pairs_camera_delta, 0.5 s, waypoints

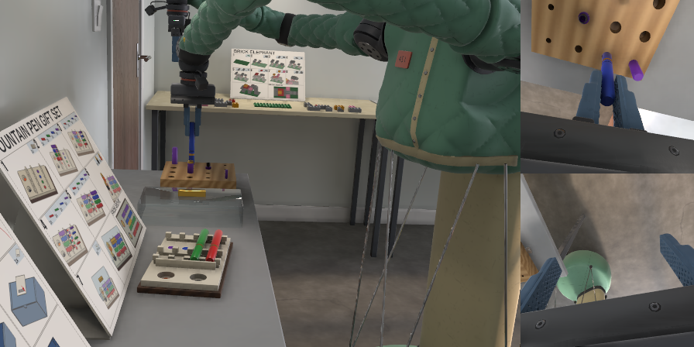R -254 -355 1788, -5 97 25, -8 -25 96, 110. L -176 -110 1520, -5 97 25, -99 -2 -14, 14. Camera 422, 5 -97 -25

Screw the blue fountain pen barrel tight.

R: position x=-1 y=+0 z=+0 rotation rx=+0.1 ry=-0.2 rz=+0.0 | L: position x=+0 y=+6 z=+1 rotation rx=-2.3 ry=+40.7 rz=+10.6 grip=-14
